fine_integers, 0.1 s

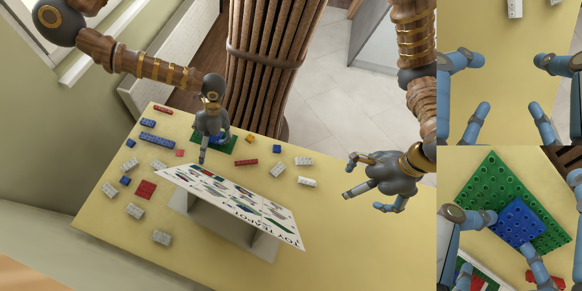R 398 -82 729, 10 -1 -100, 0 100 -1, 56, tips 0 -38 178, 115 0 177, 0 38 177, -116 0 177. L 450 461 844, -1 0 -100, -70 -71 0, 106, tips 0 63 179, 63 0 179, 0 -63 179, -63 0 179. Base. Camera 785 94 1493, -43 -16 -89, -35 94 0
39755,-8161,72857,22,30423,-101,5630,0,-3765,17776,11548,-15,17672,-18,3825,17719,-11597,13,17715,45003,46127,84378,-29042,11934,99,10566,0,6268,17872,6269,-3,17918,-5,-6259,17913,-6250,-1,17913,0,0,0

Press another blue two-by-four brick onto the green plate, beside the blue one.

39737,-8084,72910,27,30427,-3,3776,0,-3866,17776,11510,-15,17689,-18,3725,17719,-11588,13,17722,45003,46133,84361,-29035,11933,107,10587,0,6270,17869,6303,-3,17923,-6,-6287,17918,-6285,-1,17918,-12,-7,-1
